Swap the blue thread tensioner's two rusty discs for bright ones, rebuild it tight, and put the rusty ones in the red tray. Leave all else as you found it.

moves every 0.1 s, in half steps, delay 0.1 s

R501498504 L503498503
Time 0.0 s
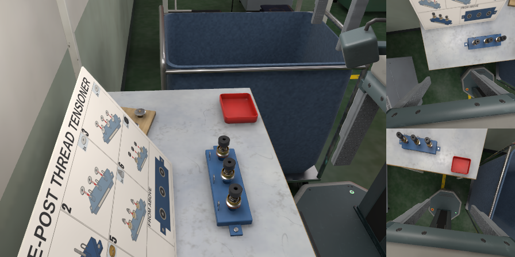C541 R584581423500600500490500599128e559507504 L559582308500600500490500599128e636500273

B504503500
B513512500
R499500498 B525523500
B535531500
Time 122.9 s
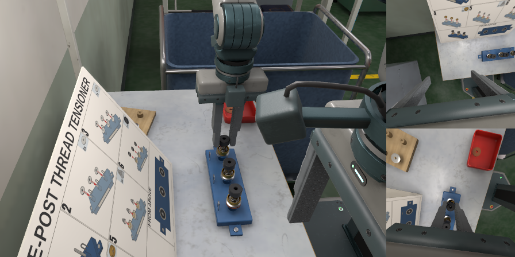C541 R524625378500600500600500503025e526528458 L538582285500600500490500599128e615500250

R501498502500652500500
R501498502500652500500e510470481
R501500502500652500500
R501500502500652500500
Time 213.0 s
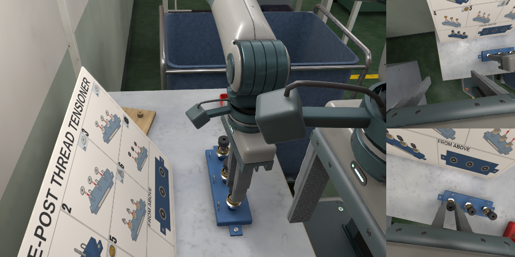C541 R527624344500600500492500600025e527545429 L538582285500600500490500599128e615500250

R501500504500646500500
R501500504500646500500
R501500504500646500500
R501500504500646500500
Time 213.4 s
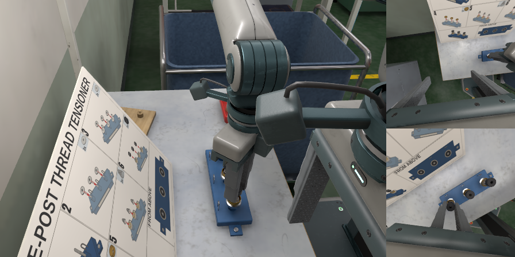C541 R527624344500600500566500575025e527542428 L538582285500600500490500599128e615500250

R501500504500646500500e505480491
R501500504500646500500
R501500504500646500500
R501500504500646500500
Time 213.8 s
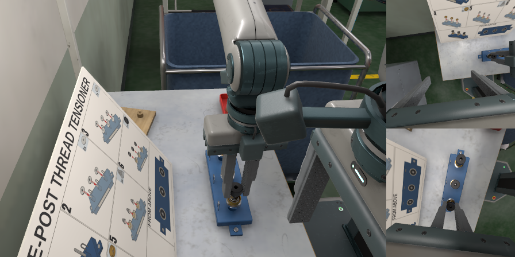C541 R527624344500600500600500504025e528539428 L538582285500600500490500599128e615499250

R501500504500646500500
R501500504500646500500
R501502504500646500500e510474487
R501502504500646500500
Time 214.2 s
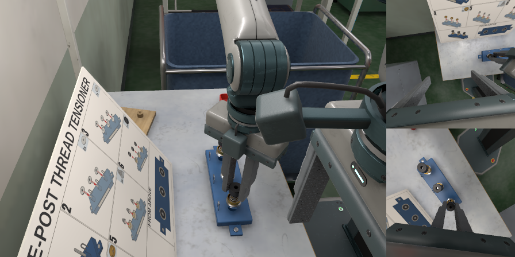C541 R527624344500600500572500431025e529535427 L538582285500600500490500599128e615499250

R501502504500646500500
R501502504500646500500
R501502504500646500500
R501502504500646500500
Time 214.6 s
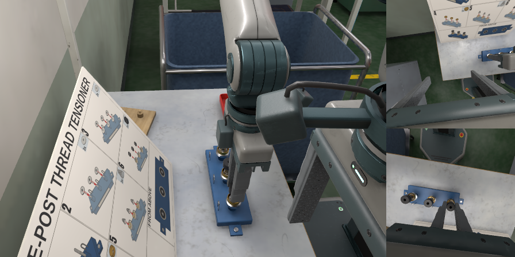C541 R527624344500600500500500400025e531530425 L539582285500600500490500599128e615500250

R501502504500646500500
R501502504500638500500
R501502504500600500500
R501502504500558500500
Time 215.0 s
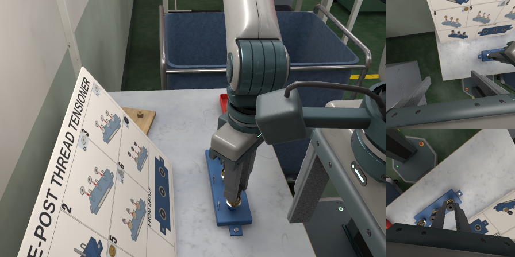C541 R527624344500600500428500430025e533525423 L538582285500600500490500599128e615500250

hold
hold
hold
hold
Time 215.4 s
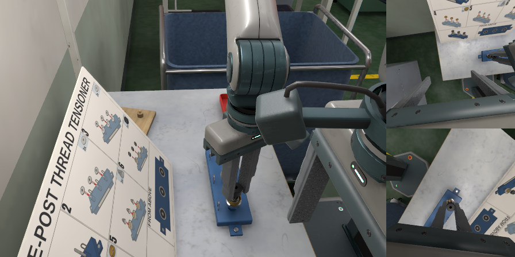C541 R527624344500600500413500450025e534523423 L538582285500600500490500599128e615500250

R501498502
hold
hold
hold
R501498502500500500500
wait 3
R503500503500452500510e483540511
R501500504500406500500
R503500503500368500500
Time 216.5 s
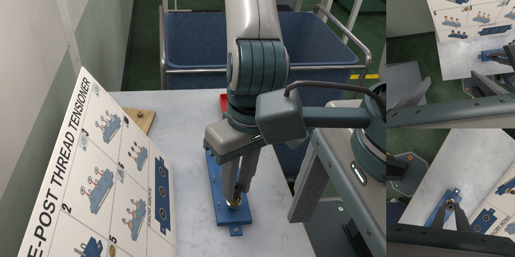C541 R527624344500600500415500447035e533524423 L538582285500600500490500599128e615500250

R501500504500356500500
R503498501500350500500
R503498501500350500500
R501498502500348500500
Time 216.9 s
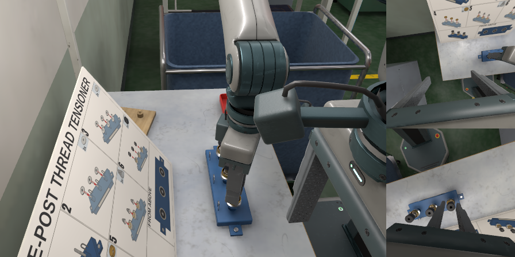C541 R527625344500600500474500403035e530532426 L538582285500600500490500599128e615500250

R501498504500350500500
R501498504500348500500
R503498501500348500500
R503498501500348500500
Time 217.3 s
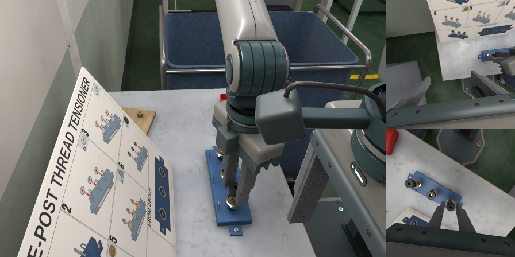C541 R527624344500600501554500416035e529537427 L538582285500600500490500599128e615500250

R503498501498350501500
R501498504500350500500
R501498504500350500500
R501496502500348500500
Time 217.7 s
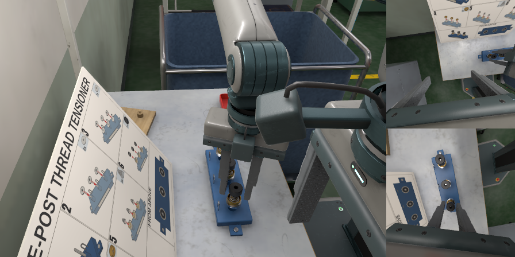C541 R527625344500600500599500484035e528541428 L538582285500600500490500599128e615500250

R501498502500348500500
R503498501499348498500
R501498502500348500500e498516501
R501498502500350500500
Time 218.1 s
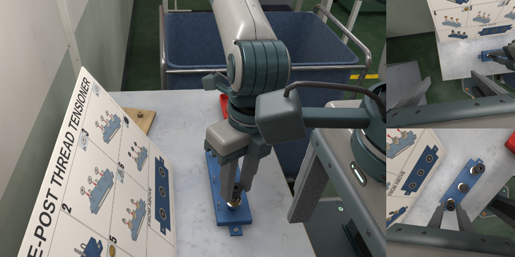C541 R527624344500600500578500563035e527544429 L538582285500600500490500599128e615500250

R503496501500350500500
R503498503500350500500
R503498503500348500500
R501498504500348500500
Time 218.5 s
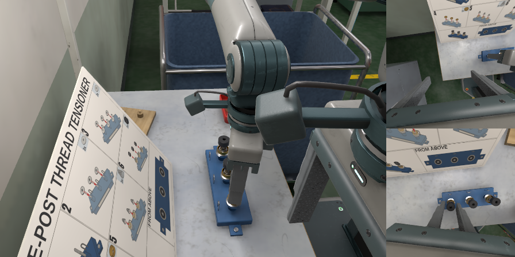C541 R527624344500600500507500600035e527546429 L538582285500600500490500599128e615500250

R501496502500348500500
R501498502500348500500
R503498501500356500500
R503498503500396500500
